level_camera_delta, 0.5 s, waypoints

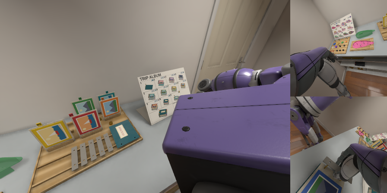R 231 402 372, -5 100 -1, -76 -4 -65, 18, tips 15 31 124, 21 65 125, 4 63 125, -12 61 121. L -330 101 -356, 0 100 0, 91 0 -42, 96, tips 15 12 123, 21 -106 124, 4 -106 125, -13 -107 122. Base. Head -65 30. Camera 463, 0 50 87, 100 0 0

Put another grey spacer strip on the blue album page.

R500506500500500500489t500508498i500497499m500498499r500499500 B500500500
